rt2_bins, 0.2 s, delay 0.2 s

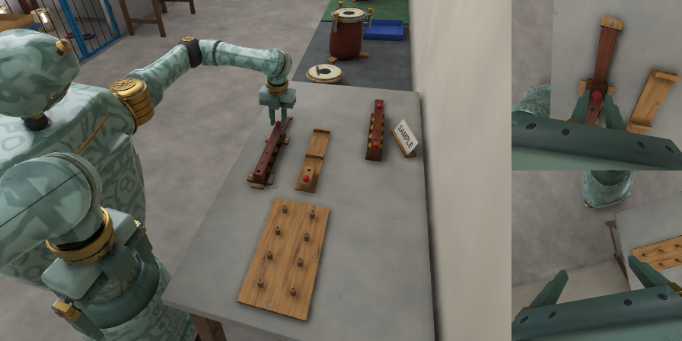R 410 -182 272, 0 0 -100, 0 100 0, 110. L 383 565 70, -1 1 -100, 100 6 -1, 27. Base. Camera 706 -316 713, -32 66 -68, 92 37 -7

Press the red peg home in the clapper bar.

0 128 128 128 128 128 128 0 128 128 134 128 128 128 193 128 128 128
